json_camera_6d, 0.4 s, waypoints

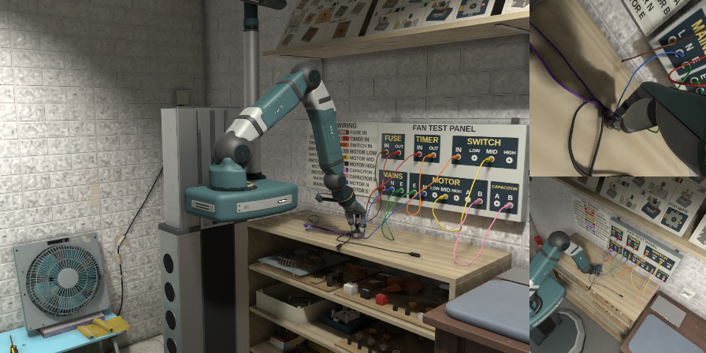R 329 207 1696, 10 99 3, 73 -10 68, 0, tips 15 40 126, 17 52 126, 6 44 65. Base. Camera 457, -1 -99 -14
{"arm": {"position": [0.329, 0.207, 1.696], "rotation": [-0.677, 0.044, 0.735, 0.729, -0.098, 0.677], "gripper": 0.000, "thumb": [0.015, 0.040, 0.126], "index": [0.017, 0.052, 0.126], "middle": [0.006, 0.044, 0.065]}, "base": [0.000, 0.000, 0.000]}

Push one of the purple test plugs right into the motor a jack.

{"arm": {"position": [0.326, 0.185, 1.698], "rotation": [-0.687, 0.048, 0.725, 0.719, -0.103, 0.688], "gripper": 0.000, "thumb": [0.015, 0.048, 0.123], "index": [0.018, 0.046, 0.123], "middle": [0.006, 0.044, 0.066]}, "base": [0.000, 0.000, 0.000]}
